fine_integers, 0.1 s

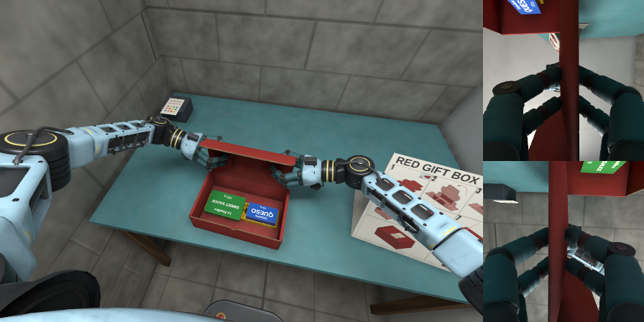R 512 6 996, 7 95 -31, -100 5 -5, 7, tips 19 -15 129, 19 8 129, -19 9 126, -19 -16 129. L 519 162 996, -3 -95 -31, 100 -5 5, 7, tips 19 16 129, 19 -8 129, -19 -9 126, -19 17 130. Base. Head 13 52. Camera 127 18 1512, 60 14 -79, 22 -97 0
51202,566,99574,-14116,14389,9656,697,1891,-1505,12918,1857,813,12881,-1857,902,12616,-1857,-1639,12923,51859,16169,99603,14909,13739,-10305,746,1865,1562,12947,1857,-804,12943,-1857,-884,12637,-1857,1706,12955,0,0,0,2257,9060

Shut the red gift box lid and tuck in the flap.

51176,728,99577,-14132,14339,9654,1967,1891,-2357,12966,1857,1955,12928,-1857,1853,12762,-1857,-2488,12970,51885,15992,99612,14916,13682,-10289,2013,1865,2412,12993,1857,-1946,12989,-1857,-1836,12834,-1857,2553,13001,6,3,-3,2253,9061
